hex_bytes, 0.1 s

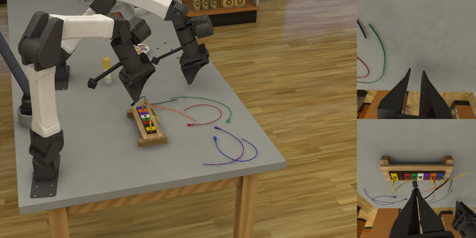R -133 842 1495, 37 92 12, -45 6 89, 4. L 38 927 1781, 33 94 -4, 6 2 100, 24. Camera 960, 0 52 85, 100 0 0

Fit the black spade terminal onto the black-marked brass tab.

79B75788882473089FF83800800800800800800AE2
